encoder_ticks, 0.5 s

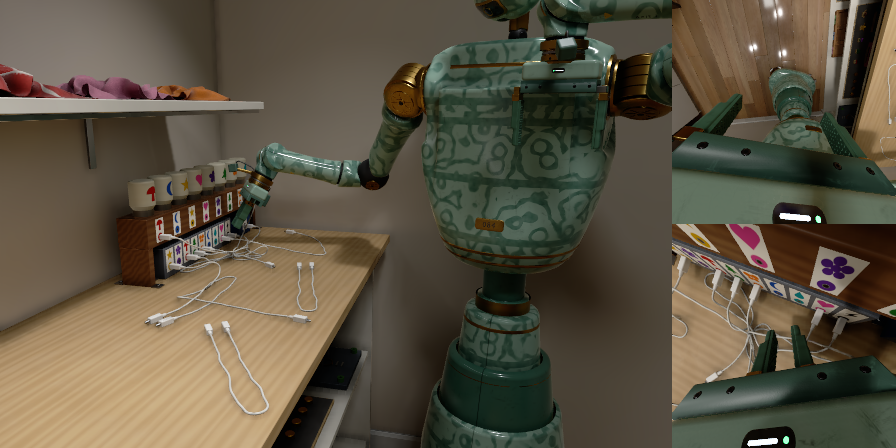R joints -29 28 67 96 76 -87 10, 163 -711 85, 41 -30 -86, -58 -81 0, 21. L joints 117 42 -87 133 -101 112 -125, 294 141 358, 0 0 -100, 0 -100 0, 110. Torso joints 406. Base. Camera 1195 317 412, -81 -54 -22, -56 83 0
1720,2371,2809,3136,2911,1059,2158,21,3380,2527,1059,3560,894,3322,629,110,406,0,0,2048

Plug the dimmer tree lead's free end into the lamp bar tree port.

1679,2389,2805,3142,3082,1012,1948,21,3381,2526,1060,3560,894,3323,628,110,406,0,0,2048
